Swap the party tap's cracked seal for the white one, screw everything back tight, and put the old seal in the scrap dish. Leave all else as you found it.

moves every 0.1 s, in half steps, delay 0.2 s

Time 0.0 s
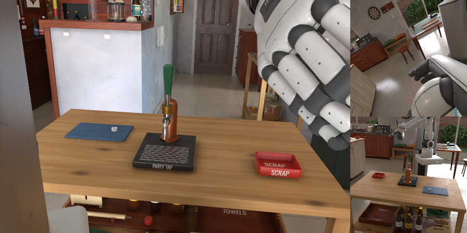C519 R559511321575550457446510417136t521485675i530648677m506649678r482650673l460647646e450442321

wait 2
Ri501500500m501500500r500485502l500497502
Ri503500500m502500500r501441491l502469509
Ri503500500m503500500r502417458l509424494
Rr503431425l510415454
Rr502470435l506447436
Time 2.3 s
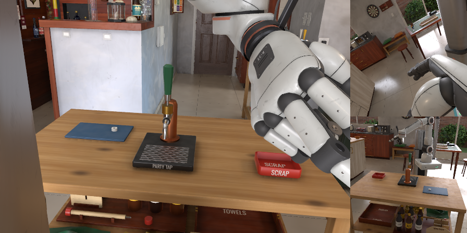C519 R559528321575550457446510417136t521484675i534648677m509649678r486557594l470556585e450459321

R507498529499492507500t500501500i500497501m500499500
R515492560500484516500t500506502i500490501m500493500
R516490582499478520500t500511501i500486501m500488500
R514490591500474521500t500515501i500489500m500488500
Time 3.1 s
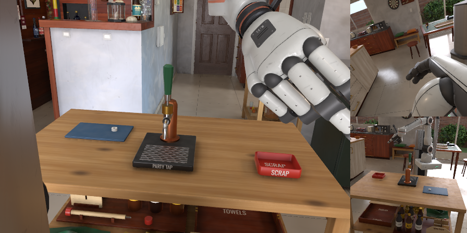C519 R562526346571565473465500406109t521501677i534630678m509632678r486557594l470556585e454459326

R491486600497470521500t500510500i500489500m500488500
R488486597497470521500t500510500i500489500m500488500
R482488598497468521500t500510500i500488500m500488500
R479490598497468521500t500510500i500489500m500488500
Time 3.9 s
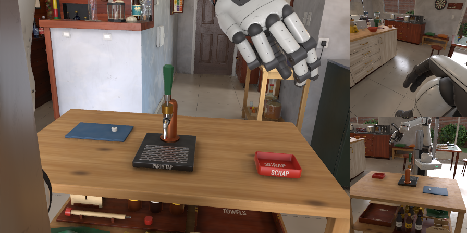C519 R556522390553585495510489401056t521526677i534603678m509605678r486557594l470556585e460462338

R457490590496468520500t500504500i500498500m500498500r499500500
R454492587496468517500t501519496i499492498m500492498r500501498l500500498
R451492582496468517500t500501500i500501500m500501500r500500501l500500501
R447492581496468517500
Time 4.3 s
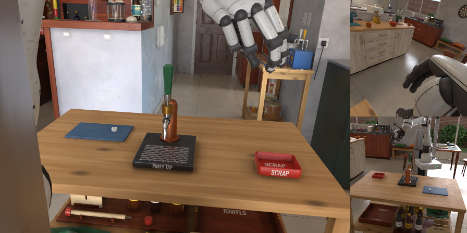C519 R547520410540592502534488407049t521531676i534600678m509601678r485557593l470556584e460463345

R443494575496468517500
R441494576494466516500l501500500
R439494571495468515500
R436496569495468515500
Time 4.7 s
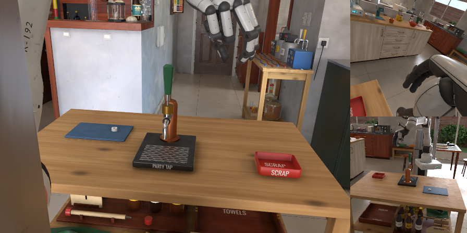C519 R534519428527596505556489418049t521531676i534601678m509602677r486557594l469556585e460466351

R433496566494466516500
R431496562494466516500
R428498560495466515500
R429498555495468515500
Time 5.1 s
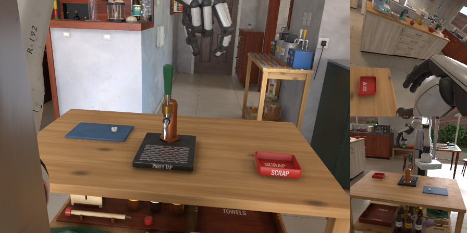C519 R520518443514599504576492435050t521531676i534602678m509602678r486557594l470556585e458468358

R432498549495470512500
R435500542497472510500
R445500534497476510500
R459498523498482509500
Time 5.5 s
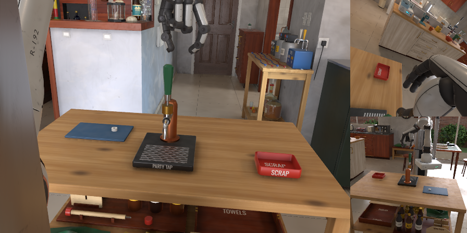C519 R504519455505600501589496455050t521531676i534602678m509602678r486557594l470556585e455470363

R478498510499490504500
R494498500502496501500
R500498497
hold
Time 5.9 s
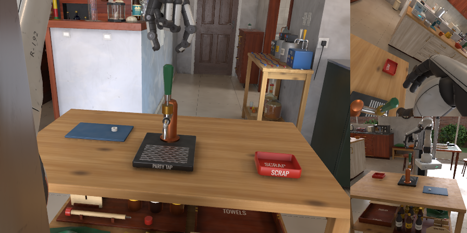C519 R496519459501600499594499465050t521531676i534602678m509602678r486557594l470556585e453472365

hold
hold
R500496497
R501496496
hold
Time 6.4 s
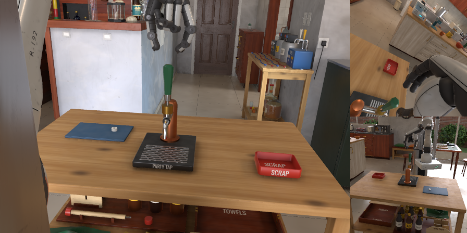C519 R496519459500600500594500465050t521531676i534602678m509602678r486557594l470556585e453471365

R500498497
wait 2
R499510502500510500500t500505500i500495500m500496500
R496522507500518500500
R497532510500524500500m500496500
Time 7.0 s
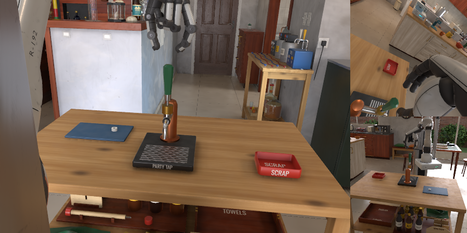C519 R496518459500600500594500465050t521531676i534602678m509602678r486557594l470556585e453471365

R498534509500526500500t501508498i500496499m500497499r500500498l500500499
R499534504500526500500t500501500i500501500m500499500r501500500l500499500
R499532502500526500500t500507498i500496499m500497499r500500498l500500499
R500530500500524500500t501514497i499493498m500493498r500500496l501501496
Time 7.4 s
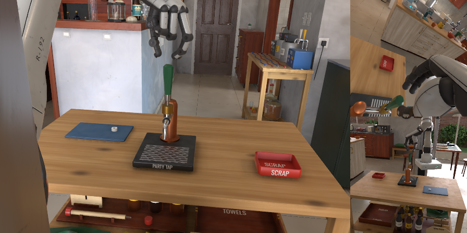C519 R496525461500600500587500450039t522537676i534596678m509598677r486557594l470556585e453476372

R501524498500520500500t500501500i500499500m500499500r500501500l501500500
R501518496499514502500t501509498i499496499m500496499r500501499l501500499
R498512496499510502500t499494503i501505502m500504502r500500503l500499503
R500508497500506500500t499497502
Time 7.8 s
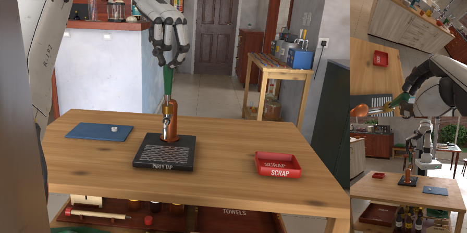C519 R496531462501600500576500435023t522547674i533591676m509593676r486557591l470556582e455481378

Rt499500500i500499500m500499500r500500501l500500501
R500498497t502521493i498487497m500487496r500501497l501501497
Rt504536486i497480494m499480493r500500496
Rt500497501i500501500m500501500r500500501l500500501
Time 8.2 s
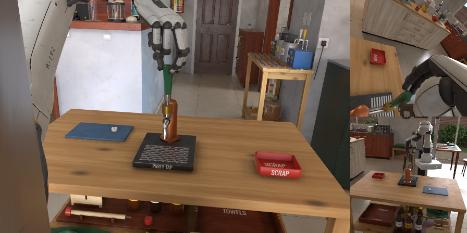C519 R496533462500600500573500431030t521544676i534595678m509595677r486557594l470555585e455482379

Rt501511497i499494498m500495498r499500500l500499500
Rt503526491i498486496m500487495r500501497l500501497
Rt504533486i498482494m500483493r500500496l501501496
R500498497500496500500t503533486i498481494m499482493r500500496l501501496
R501496496500476500500r500501496l501501497
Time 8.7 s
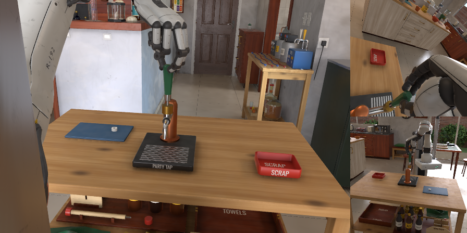C519 R496533462500600500573500432021t522550674i533591677m509592677r486557590l470556582e455482379

R501496496500456500500r500501496l501501497
R500496494502444501500r500501496l500501497
R500496497502434501500
R501496498503428500500t499533486r499501496l500501497
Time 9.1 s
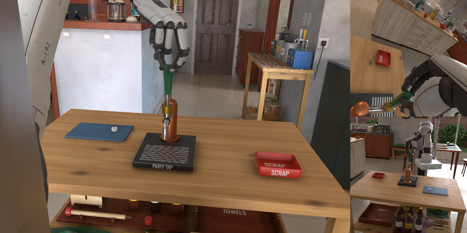C519 R496533462500600499583500445018t524550674i534590677m507590676r486558585l470558577e454478374

R501496498503422500500
R504496498503416500500
R504496498503414500500t500533486r500502498l500501499
R504496498503412500500
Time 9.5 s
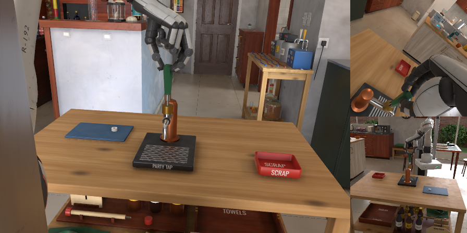C519 R496533461499600499600501494018t524550675i534589677m507590676r486559581l469559573e452467356

R506496500503410500500
R507496501504420501500
R507496501506432500500t502535485i497486495
R507496504506440500500
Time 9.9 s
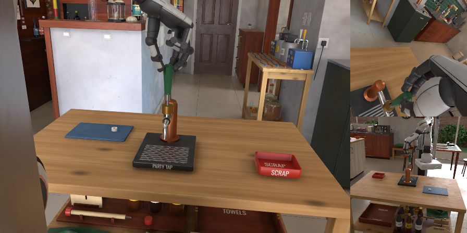C519 R496533460500600498582502558018t522549675i534588677m507590676r486560579l469560572e451461338

R507496504504442501500
R509496505503444500500
R508496506503448500500
R508498506503448500500
